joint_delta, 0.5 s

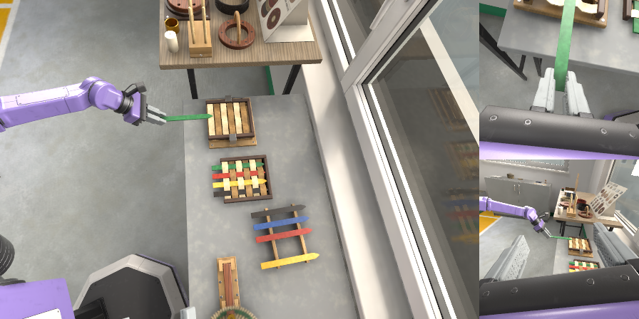R joints 151 65 61 137 -7 -10 121, 371 -3 436, 30 95 -7, 92 -27 30, 94. L joints 68 101 97 98 105 45 -49, 497 535 77, 62 -23 -75, -34 -94 1, 17. Torso joints 586. Camera 491 31 851, 22 30 -93, 89 -45 7

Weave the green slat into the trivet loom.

R500501500500500500500500 L525465418354640517297483
